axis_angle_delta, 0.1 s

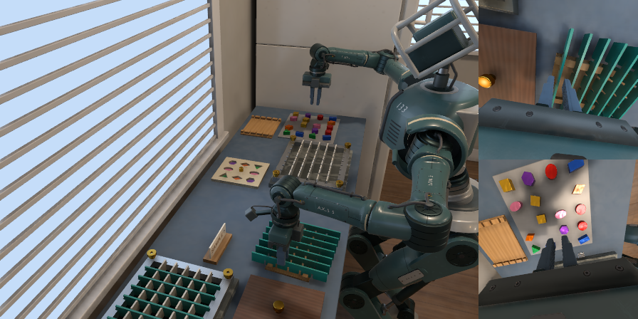R 432 -369 140, 0 0 -100, -100 0 0, 14. L 364 475 48, 0 0 -100, -8 -100 0, 17. Base. Camera 212 1241 799, 28 -81 -51, -95 -32 -1

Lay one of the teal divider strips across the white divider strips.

right position: 0.0 0.0 0.0
left position: 0.0 0.0 -1.5; rotation: 0.31 -0.94 0.18 0.1
base: 0.0 0.0 0.0
